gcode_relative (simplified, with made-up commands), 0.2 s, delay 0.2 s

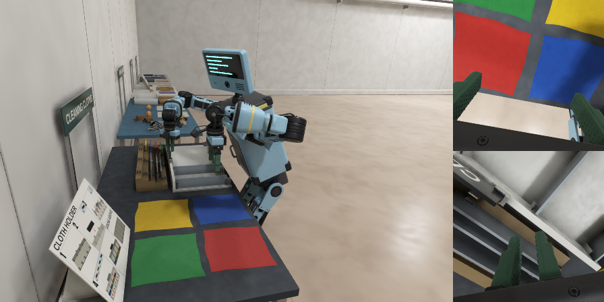R 474 -82 170, 0 0 -100, -79 61 0, 18. L 329 500 311, 0 0 -100, 0 -100 0, 110. Base. Camera 547 1519 743, -24 -91 -34, -97 24 4

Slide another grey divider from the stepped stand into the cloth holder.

T1 G91 G1 X22.0 Y-1.3 Z-2.1 A0.2 B0.3 C7.0 S18.4
